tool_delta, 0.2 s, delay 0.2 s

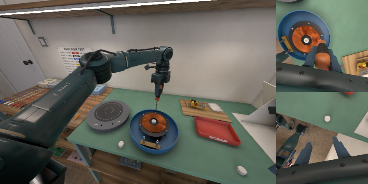R 410 311 116, 1 100 -1, 95 0 32, 56. L 120 275 458, -1 100 1, 72 0 70, 29. Base. Camera 486, 0 51 86, 100 0 0

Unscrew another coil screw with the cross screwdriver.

R500500500 L499502503501499438471 B500500500
